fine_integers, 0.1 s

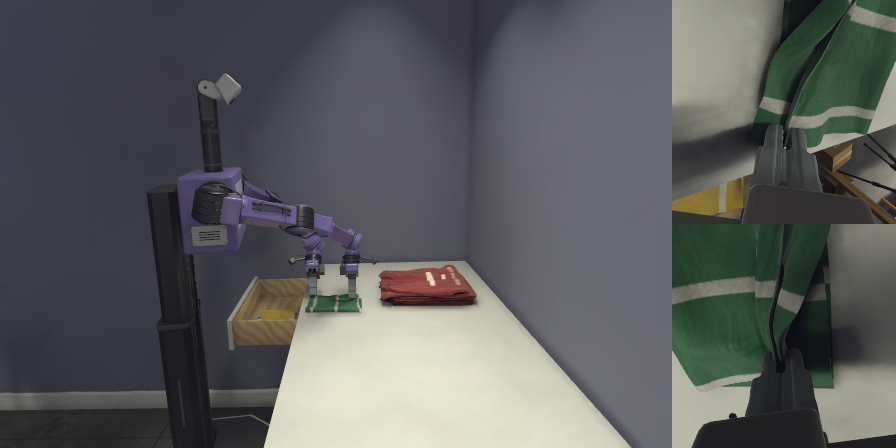R 522 44 831, -4 -22 -97, 14 96 -23, 5. L 374 102 828, -9 -61 -79, -11 -78 62, 4. Base. Camera 282 -1547 1456, 11 97 -21, 99 -12 -3
52236,4358,83095,-2297,-30924,3558,450,37437,10155,82831,24717,-1798,-583,428,0,0,0

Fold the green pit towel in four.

52240,5357,83044,-2249,-31037,3078,2324,37627,11031,83149,24758,-1803,-578,1817,3,0,0
